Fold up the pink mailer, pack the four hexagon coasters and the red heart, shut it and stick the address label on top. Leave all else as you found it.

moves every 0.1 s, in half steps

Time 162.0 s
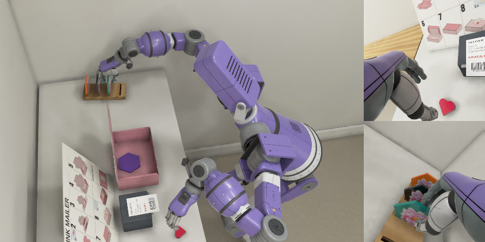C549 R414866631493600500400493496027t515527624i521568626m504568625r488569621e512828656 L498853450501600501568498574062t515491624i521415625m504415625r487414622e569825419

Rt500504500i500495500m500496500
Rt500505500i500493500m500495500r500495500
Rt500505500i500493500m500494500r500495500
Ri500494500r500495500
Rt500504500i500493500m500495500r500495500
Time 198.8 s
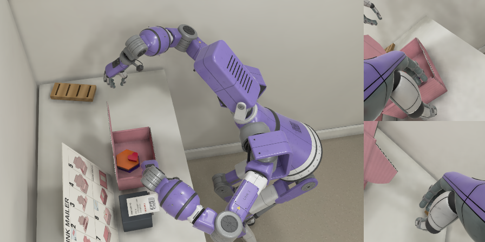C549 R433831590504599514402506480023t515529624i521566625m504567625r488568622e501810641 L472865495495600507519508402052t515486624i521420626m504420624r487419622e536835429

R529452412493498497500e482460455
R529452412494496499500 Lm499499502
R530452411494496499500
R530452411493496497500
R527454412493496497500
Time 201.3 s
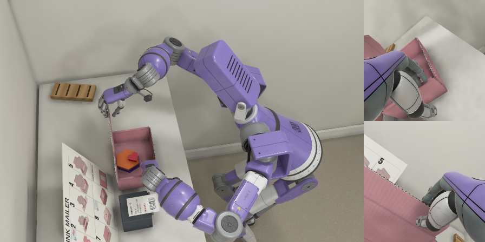C549 R432816536474596495405474481012t515533625i521560626m504560626r488562622e487803612 L472865495494600507519508402052t515487624i521420625m504419625r487419622e537835429

Rt500505500i500494500m500494500r500495500
Rt500505500i500493500m500494500r500495500
Rt500505500i500493500m500494500r500495500
Rt500505499m501494499r500495500
Rt500502499m501498499r500494500
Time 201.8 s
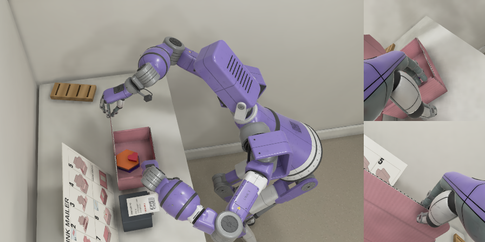C549 R432816536474596495405474481000t515538625i521553626m504553626r488554622e488803612 L472865495494600507519508402052t515486624i521420625m504419625r487419622e537835429

R500502500499500502500t501515494i499491496m501496497r500492500
R510504502497500516500t503528488i499484493m500493496r500496498
R522508505494500530500t505536481i498480490m500491495r501494497
R528512506491500535500i498481490r501493496e510510542
R526514505493500536500m501491495r501494497e507514534
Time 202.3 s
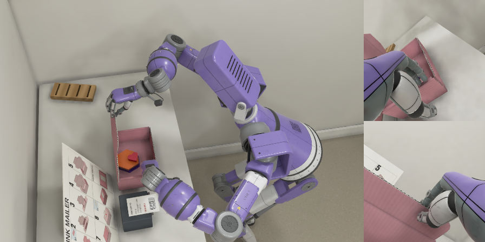C549 R437816537453588490414452482000t515540624i521552626m503552625r487553622e489805618 L473865495494600508519508402052t515487624i521420625m504419625r487419622e537835429

R524520504494500534500t505533482i497480490e502522529
R524526506492500534500t505533483r502492497e501526527
R522532505491500535500r502492496
R515538505492502534500
R512544503492502534500
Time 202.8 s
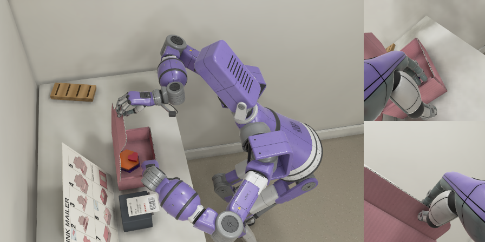C549 R443819538426566485436425487000t515542623i521553626m504554625r487554622e489811624 L473865495494600507519508402052t515487624i521420625m504419625r487419622e537835429

R507550503494502534500m501489494r501493497
R504554502493500532500e489542500
R500552500493500532500
R497548501493502532500m502489495r501495498
R496548500492502534500 Lm500499502
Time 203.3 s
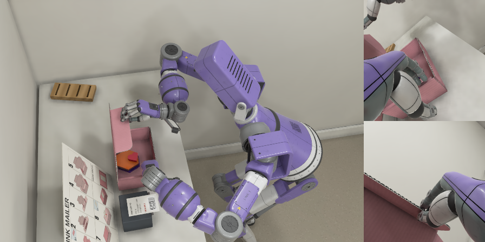C549 R445827539409536481465407493000t515540624i521553626m504553625r487553622e487822624 L473865495494600507519508402052t515486624i521420625m504419625r487419622e537835429

R492546499492500534500
R488546497492500534500e489542484
R482552497493500532500t504534482r501497499
R476554494494500528500 Lm501499501
R481544494498500514500t504533482i498478489r501495498e496540485
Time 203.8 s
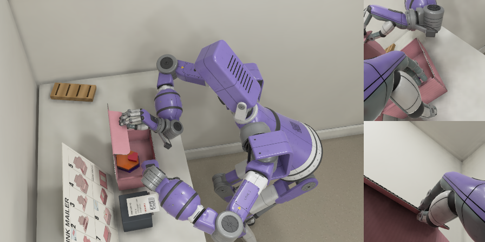C549 R442834538402502480498400500000t515540624i521554626m506556626r488554622e484834620 L473864495494600507519508402052t515486624i521420625m504420626r487419622e537835429

R488530497e501524498
R498514499504500486500e503508508
R504502500506500476500e505496513 Lm501499500
R506492501510500467500
R504486500511500459500
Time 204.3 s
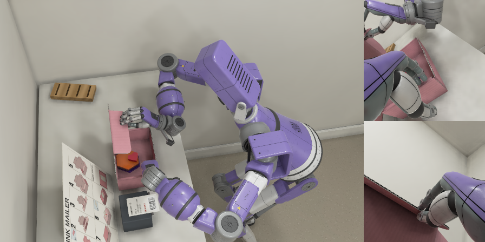C549 R444832538403515480485401497000t516540624i522554626m506555626r488553622e485834622 L472865495494600507519508402052t515487624i521420625m504420625r487419622e537835429

R501480498510500456500 Lm500499501
R498478499510500456500
R494476498509500458500e507452505
R494478498510500463500e507450505
R496486498507500475500e505470504 Lm500498502
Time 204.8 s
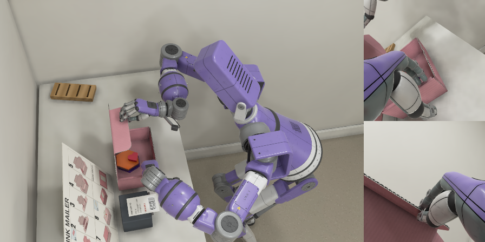C549 R444826538414548483453412490000t516540624i522553626m506553625r488553622e487823625 L472865495494600507519508402052t515487624i521420625m504420625r487419622e537835429

hold
hold
hold
Rt503526488i498484493m499492497r500497499
Rt501509497i499494498m500497499r500499500
Rt500499500i499501500m500501500r500501500
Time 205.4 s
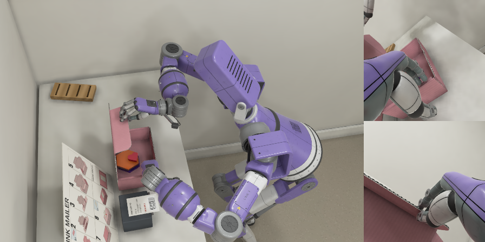C549 R444825539415550483451413490000t516540624i525553626m505553626r488553622e487822625 L472865495494600507519508402052t515486624i521420625m504420625r487419622e537835429

R497504497t499499500i497502500m501502500r500502500 Lm499498501
Rt500499500i499502500m500502500r500502500
Rt500498500i500502500m500502500r500503500
Rt500495500i500508500m500506500r500507500
Rt500489500i500515500m500513500r500508499
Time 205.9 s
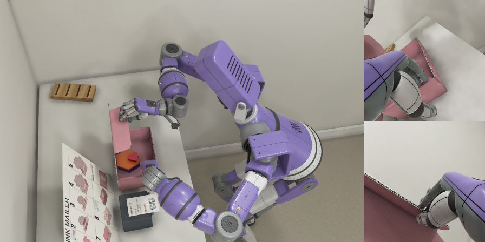C549 R444826538415550483451414490006t516536624i522557626m506557626r488557622e487822625 L473865495495600507519508402052t515487624i521420625m504419625r487419622e537835429

Rt500488500i500515498m499516499r500512500
Ri499509499m498513499r500506499
Ri499502500m499504500r500507500
Rm499498501
R502500501m500496500 L499504497m500499502
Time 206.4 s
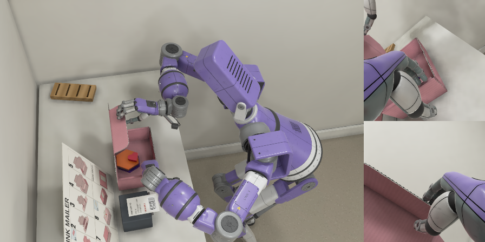C549 R444826538415550483451414490032t515525624i521571626m504572625r488569621e487822625 L473865495495600507519508402052t515487624i521420625m504419625r487419622e537835429

R526492505502500496500i500499500 L498474490502492496500
R546484509 L496444485505486493500e503474499
R536486507499500497500 L498452488504490495500m500501499
L500482496
R498502499501500498500 L500500500
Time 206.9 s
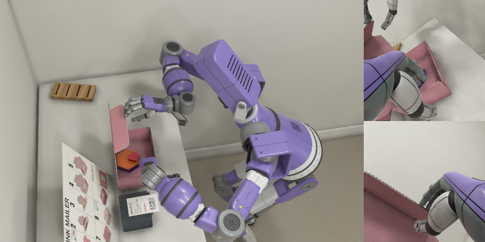C549 R451823540416552483449415490031t515524624i521570626m504570625r488570621e487820625 L472856493497599510526510404052t515487624i521420625m504419626r487419622e537832428

hold
hold
R518492514498498495500 L497484492509488495500t500497500i500503501m500504500r500503500
R530486531495494487500 L493470482516474489500t500492500i500509501m500509500r500509500
R515490550490492478500 L492466479518470488500t500497500i500502500m500501499r500506500
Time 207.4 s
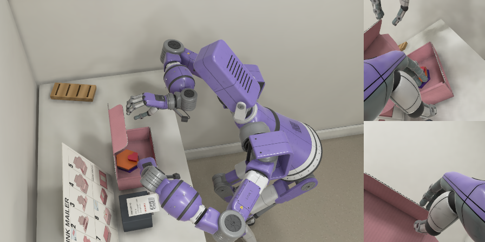C549 R454822543419556480445417490030t515524624i521570626m504569625r488570621e489819629 L471853491500599515535514407046t515484624i521422626m504423626r487422622e539831428

R490498563484488471500e563510597 L492466479519470486500t501485498i500508499m500504499r500506499
R479500567481486468500 L491468481519470486500t500498500i500504500m500504500r500503499
R479498567480486470500 L493468482518470488500t500497500m500505500r500504500
R479500567482488471500 L492466477518470488500t499501501i500503500m500505500e526488490
R479502567482488471500 L494468480518470488500t500490498i500506499m500502499
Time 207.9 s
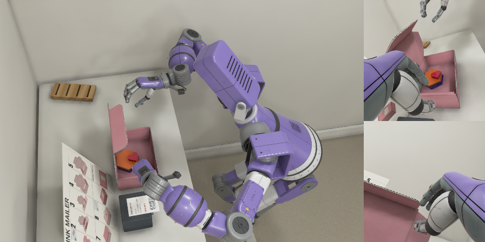C549 R451822560441571462425434495030t515524624i521570626m504569625r488570621e509823653 L469844486505594533562523425033t515477624i521430626m504429625r487429622e544830425

R477502568482486471500 L494470480518470488500t500499500i500501500m500502500
R477502568482486471500 L494470480518470488500t500494499i500504500m500502500
R478500567480488470500 L492468479518470488500t500504501i500498500m500500501
R477502562480488470500 L494468480518470488500
R470506550481486468500 L494468480518470488500
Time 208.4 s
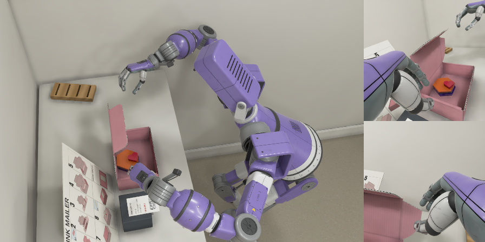C549 R446823577468575443410457494030t515524624i521570626m504569625r488570621e525827663 L467835481503586551583525451027t515474624i521432625m504431626r487430622e550828423

R462510532482486471500 L493470482518472488500
R455514513482486471500 L489474480518470488500
R449516502482486471500 L485480480518470488500
R445518496482488471500 L477488483518470488500
R445520491482488471500 L469494486518470488500
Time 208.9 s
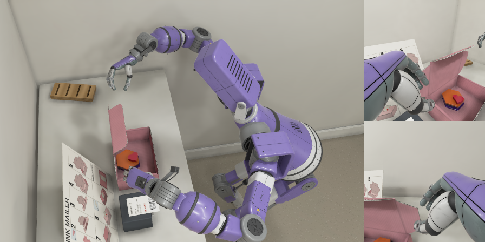C549 R434826581497569427402482487030t515524624i521570626m504569625r488570621e517827659 L463828477497576565596521480029t515475624i521431625m504431626r487430622e553827422

R444528478487490475500e442498462 L465500489519470486500
R449534462491492481500 L462506488519470486500e496494500
R471536452493496491500 L460506487518470488500
R494540447 L457506492516470489500
R508544447500502500500 L452518505515474491500
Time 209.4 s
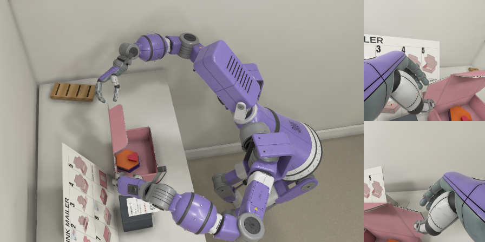C549 R425835571512561422402495481030t515524624i521570626m504569625r488570621e505829650 L452828474486565574599509511029t515475624i521431625m504431626r487430622e551826423

R508540451 L446528518512480492500
R504524471 L457536534506488496500
R502508490 L473538547
L485540550
L488538547e482504507
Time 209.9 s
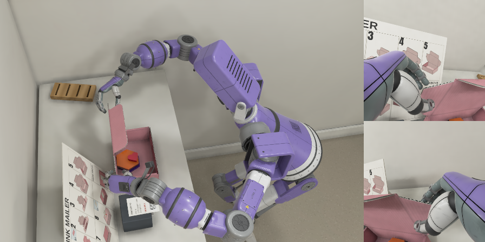C549 R426841564511562422402495482030t515524624i521570626m504569625r488570621e504830649 L442838484481562576598505521029t515475624i521431625m504431626r487430622e544828425

L492524529e489500504
L498508510e497496501
hold
hold
hold
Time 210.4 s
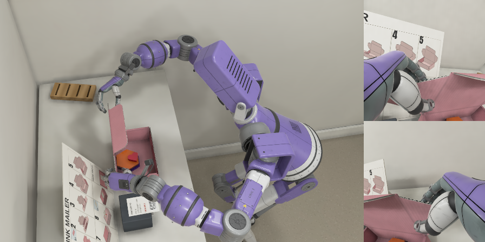C549 R426841564511562422402495482030t515524624i521570626m504569625r488570621e504830649 L441841488480562576598505521029t515475624i521431625m504431626r487430622e542828426

hold
R494500498502500496500t500505500i500494500m500496500r500495500 L496500498502500496500t500495500i500504500m500506499r500506500
R492500499501500492500 L492500499501498492500
R494500499t500505500i500494500m500496500r500495500 Lt500495500m500506500r500506500
R497498501501500498500t499505500i500493500m500496500r500495500 L498498499501500498500t500496500i500504500m500505500r500506500
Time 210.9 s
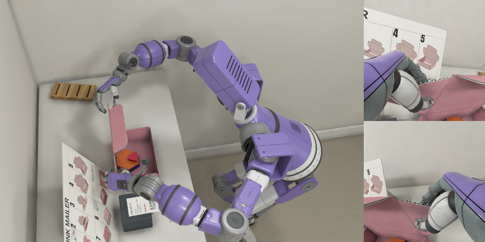C549 R425841564514562422402499482020t516529624i521564626m504565625r488565621e502830648 L440841488482562577598501522020t515470624i521435625m504437625r487436622e541827427

Ri500494500m500496500r500495500 Lt500496500i500504500m500504500r500506500
R501500498500502500500t500504500i500493499m500496500r500495500 L502500501500498500500m500505500r500506500
R506502501500516500500t500505500i500493499m500496500r500495500 L507502503498484499500t500496500i500504500m500505500r500506500
R514502504500530500500t500505500i500494500m500496500r500495500 L514502504500470500500t500496500i500504500m500505500r500506500
R520500504500536500500t500505500m500495500r500495500 L519500506500464500500t500496500i500504500m500505500r500501499
